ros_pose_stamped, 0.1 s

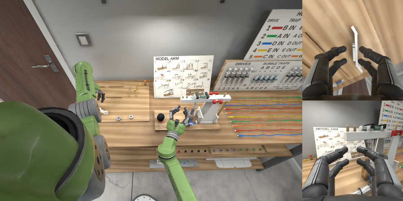R 584 111 164, 99 10 9, 10 -100 2, 20, tips 19 -18 147, 18 18 147, -18 18 146, -18 -18 146. L 439 628 91, -1 -2 -100, -100 8 1, 30, tips 19 23 146, 18 -23 146, -18 -23 146, -18 23 147. Base. Head 29 49. Camera 102 41 766, 58 32 -75, 48 -88 0
right_pose: {position: {x: 0.5836, y: 0.1113, z: 0.1636}, orientation: {x: -0.674, y: -0.039, z: -0.737, w: 0.030}}
right_gripper: {position: 0.0202}
right_thumb: {thumb_x: 0.0189, thumb_y: -0.0181, thumb_z: 0.1465}
right_index: {index_x: 0.0184, index_y: 0.0180, index_z: 0.1466}
right_middle: {middle_x: -0.0184, middle_y: 0.0181, middle_z: 0.1464}
right_ring: {ring_x: -0.0184, ring_y: -0.0176, ring_z: 0.1464}
left_pose: {position: {x: 0.4391, y: 0.6279, z: 0.0910}, orientation: {x: 0.678, y: -0.735, z: 0.002, w: 0.011}}
left_gripper: {position: 0.0296}
left_thumb: {thumb_x: 0.0187, thumb_y: 0.0226, thumb_z: 0.1465}
left_index: {index_x: 0.0184, index_y: -0.0230, index_z: 0.1462}
left_middle: {middle_x: -0.0184, middle_y: -0.0226, middle_z: 0.1464}
left_ring: {ring_x: -0.0184, ring_y: 0.0226, ring_z: 0.1467}
base: {forward: 0.0000, left: 0.0000, turn_left: 0.000}
head: {pan: 0.501, tilt: 0.848}

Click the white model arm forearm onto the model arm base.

right_pose: {position: {x: 0.5835, y: 0.1110, z: 0.1637}, orientation: {x: -0.674, y: -0.038, z: -0.737, w: 0.030}}
right_gripper: {position: 0.0200}
right_thumb: {thumb_x: 0.0184, thumb_y: -0.0185, thumb_z: 0.1461}
right_index: {index_x: 0.0184, index_y: 0.0182, index_z: 0.1464}
right_middle: {middle_x: -0.0184, middle_y: 0.0185, middle_z: 0.1466}
right_ring: {ring_x: -0.0184, ring_y: -0.0176, ring_z: 0.1465}
left_pose: {position: {x: 0.4311, y: 0.6490, z: 0.0841}, orientation: {x: 0.701, y: -0.713, z: 0.001, w: 0.000}}
left_gripper: {position: 0.0297}
left_thumb: {thumb_x: 0.0187, thumb_y: 0.0227, thumb_z: 0.1464}
left_index: {index_x: 0.0184, index_y: -0.0231, index_z: 0.1461}
left_middle: {middle_x: -0.0184, middle_y: -0.0227, middle_z: 0.1463}
left_ring: {ring_x: -0.0184, ring_y: 0.0225, ring_z: 0.1467}
base: {forward: 0.0001, left: 0.0000, turn_left: 0.000}
head: {pan: 0.503, tilt: 0.848}
